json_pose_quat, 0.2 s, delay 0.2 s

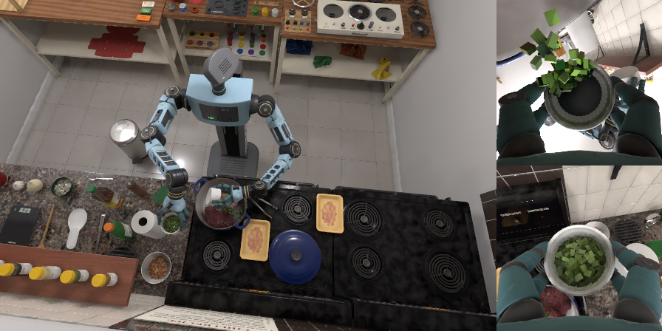R 707 -106 354, 70 -12 -71, -17 -98 0, 78, tips 19 -47 131, 19 48 131, -19 46 131, -19 -45 131. L 548 37 234, 27 -96 -4, 85 21 49, 76, tips 19 46 131, 19 -45 131, -19 -45 131, -19 45 131. Base. Camera 857 238 1490, -36 -4 -93, -11 99 -1
{"right": {"position": [0.707, -0.106, 0.354], "rotation": [0.034, 0.920, -0.080, 0.381], "gripper": 0.078, "thumb": [0.019, -0.047, 0.131], "index": [0.019, 0.048, 0.131], "middle": [-0.019, 0.046, 0.131], "ring": [-0.019, -0.045, 0.131]}, "left": {"position": [0.548, 0.037, 0.234], "rotation": [0.638, 0.568, 0.446, -0.267], "gripper": 0.076, "thumb": [0.019, 0.046, 0.131], "index": [0.019, -0.045, 0.131], "middle": [-0.019, -0.045, 0.131], "ring": [-0.019, 0.045, 0.131]}, "base": [0.000, 0.000, 0.000]}

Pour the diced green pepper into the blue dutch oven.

{"right": {"position": [0.706, -0.106, 0.354], "rotation": [0.034, 0.920, -0.081, 0.381], "gripper": 0.064, "thumb": [0.019, -0.015, 0.126], "index": [0.020, 0.003, 0.122], "middle": [-0.018, 0.001, 0.120], "ring": [-0.018, -0.001, 0.120]}, "left": {"position": [0.547, 0.045, 0.231], "rotation": [0.695, 0.487, 0.443, -0.288], "gripper": 0.061, "thumb": [0.018, 0.014, 0.126], "index": [0.019, 0.002, 0.119], "middle": [-0.019, 0.003, 0.118], "ring": [-0.019, -0.003, 0.118]}}
